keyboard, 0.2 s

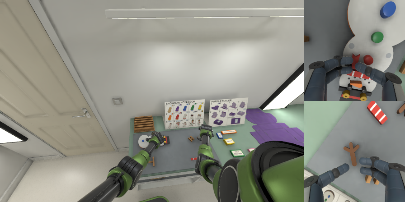R 466 947 510, 1 100 0, -59 0 -81, 21, tips 0 -19 130, 12 18 131, -12 18 131. L 28 957 454, -1 100 1, -22 -1 98, 4, tips 0 10 129, 12 -11 131, -12 -11 131. Base. Camera 1849, 0 68 73, 100 0 0

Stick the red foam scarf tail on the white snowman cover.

L> f1 x2 thumb 0 6 3 index 0 -5 2 middle 0 -3 1
